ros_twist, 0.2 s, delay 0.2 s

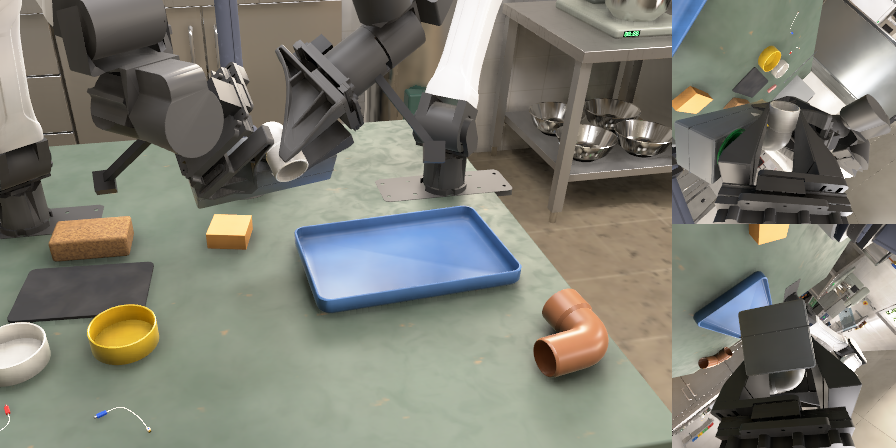R 234 -6 144, -48 71 -52, -84 -21 49, 50. L 287 50 175, 26 -83 -49, 56 -28 78, 36. Camera 899 -20 478, -84 15 -53, 18 98 0

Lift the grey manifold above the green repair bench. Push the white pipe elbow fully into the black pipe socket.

right_twist: {linear: {x: 0.000, y: 0.000, z: 0.000}, angular: {x: 0.00, y: 0.00, z: 0.00}}
right_gripper: {position: 0.039}
left_twist: {linear: {x: 0.002, y: -0.006, z: 0.001}, angular: {x: -0.06, y: -0.02, z: -0.13}}
left_gripper: {position: 0.031}
